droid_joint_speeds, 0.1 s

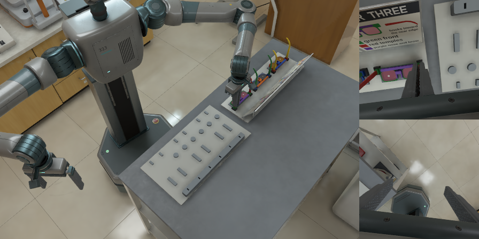R joints 112 73 -98 109 -79 100 -103, 503 -468 266, 0 1 -100, -64 -77 0, 128. L joints 67 66 -74 118 79 -89 60, 506 375 61, 1 0 -100, 16 -99 0, 4. Torso joints 738. Base. Camera 1179 -359 1316, -50 30 -81, 59 80 -7

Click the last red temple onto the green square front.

[0.00, 0.00, 0.00, 0.00, 0.00, 0.00, 0.00, 0.00, 0.01, 0.00, 0.00, 0.00, 0.01, -0.02, 0.00, 0.88, 0.000, 0.000, 0.000, 0.00]
